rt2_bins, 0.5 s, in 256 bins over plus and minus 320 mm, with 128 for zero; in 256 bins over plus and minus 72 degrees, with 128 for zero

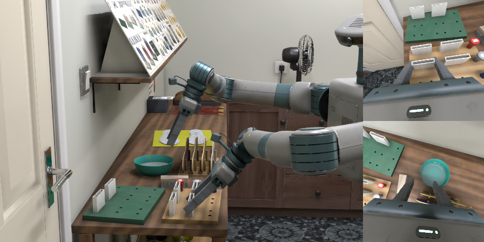R 634 -282 948, 42 -7 -91, -16 -99 0, 64. L 639 94 852, 66 -20 -73, -29 -96 0, 68. Base. Camera 931 1588 1446, -17 -96 -22, -98 18 -1

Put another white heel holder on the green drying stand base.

0 128 128 128 128 128 128 127 128 128 134 128 128 128 140 128 128 128
